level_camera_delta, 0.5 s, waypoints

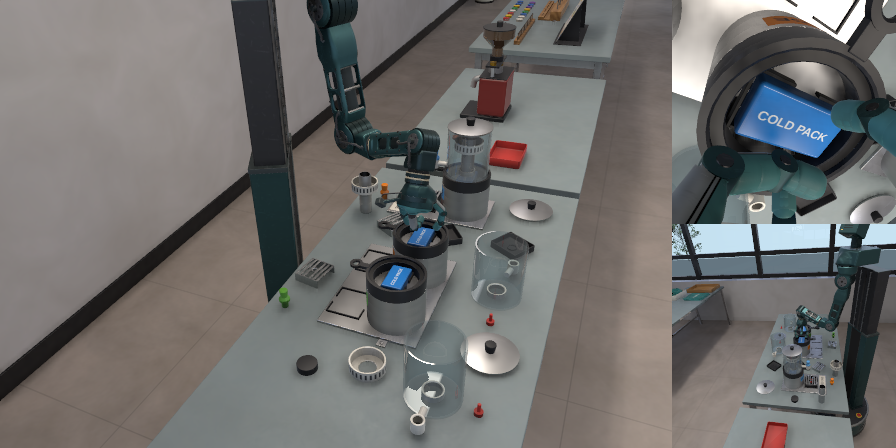R 175 841 1282, 11 97 22, 41 -24 88, 55, tips 0 19 126, 38 22 152, -38 22 152. Base. Camera 1008, -3 54 84, 100 5 0

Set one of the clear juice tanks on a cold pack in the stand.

R620364438488505506499t500500498i500500500m500499500 B500500500
